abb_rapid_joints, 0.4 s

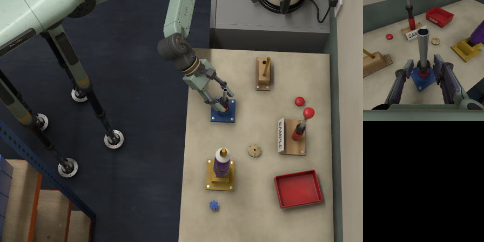R joints 11 87 76 123 129 80 -62, 417 -551 102, 25 -72 -65, -95 -33 -1, 47. Torso joints 567. Base. Camera -29 -1035 1753, 17 29 -94, 81 -58 -3
MoveAbsJ [10.7,87.0,76.0,123.3,128.7,79.7,-61.9], vmax, fine, tool0;
g_MoveTo 47.1;
Set_torso [567.1];
Set_base [0.0,0.0,0.0];

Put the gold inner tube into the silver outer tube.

MoveAbsJ [10.3,88.5,73.7,124.5,126.2,81.5,-62.3], vmax, fine, tool0;
Set_base [0.1,0.1,0.0];
